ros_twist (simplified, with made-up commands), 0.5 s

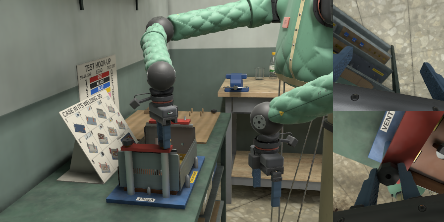R 696 247 200, 0 0 -100, 24 -97 0, 31. L 454 456 102, 0 0 -100, 0 100 0, 110. Base. Camera 871 1358 583, -16 -96 -24, -98 18 -4

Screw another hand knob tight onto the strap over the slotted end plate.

right_twist: {linear: {x: 0.000, y: 0.001, z: -0.002}, angular: {x: 0.00, y: -0.01, z: -1.20}}
right_gripper: {position: 0.001}
left_twist: {linear: {x: 0.000, y: 0.000, z: 0.000}, angular: {x: 0.00, y: 0.00, z: 0.00}}
left_gripper: {position: 0.110}
cmd_vel: {linear: {x: 0.000, y: 0.000}, angular: {z: 0.000}}
